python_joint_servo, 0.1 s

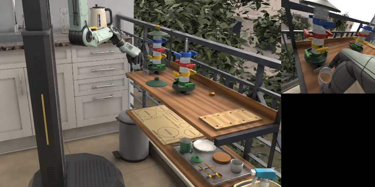R joints -57 -6 96 -40 -77 107, 422 292 70, 23 29 -93, 79 -62 0, 30, tips 20 21 148, 20 89 150, 8 52 77, -13 50 69. Torso joints 783. Base. Camera 78 -1511 570, 19 91 -36, 98 -20 1
arm.servo_j([-1.003, -0.098, 1.682, -0.697, -1.340, 1.874])
arm.gripper.move(0.030)
arm.move_thumb(0.020, 0.021, 0.148)
arm.move_index(0.020, 0.089, 0.150)
arm.move_middle(0.008, 0.052, 0.077)
arm.move_ring(-0.013, 0.050, 0.069)
torso.move(0.783)
base.move(0.000, 0.000, 0.000)

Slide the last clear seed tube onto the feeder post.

arm.servo_j([-0.897, -0.141, 1.812, -0.653, -1.307, 1.698])
arm.gripper.move(0.015)
arm.move_thumb(0.021, 0.039, 0.145)
arm.move_index(0.022, 0.071, 0.147)
arm.move_middle(0.008, 0.053, 0.076)
arm.move_ring(-0.013, 0.051, 0.068)
